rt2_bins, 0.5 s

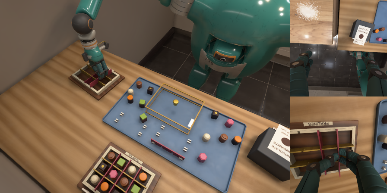R 457 -440 49, 7 14 -99, 12 98 14, 0, tips 0 -7 145, 12 7 146, -12 7 146. L 341 440 295, 0 0 -100, 0 -100 0, 126, tips 0 75 145, 12 -74 147, -12 -74 147. Base. Camera 816 25 614, -51 -32 -80, -52 85 -1

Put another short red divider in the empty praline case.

0 128 128 127 128 128 128 255 128 128 128 128 128 128 128 128 128 128 128 128 128 128 128 0 128 128 128 128 128 128 128 128 128 128 128 128
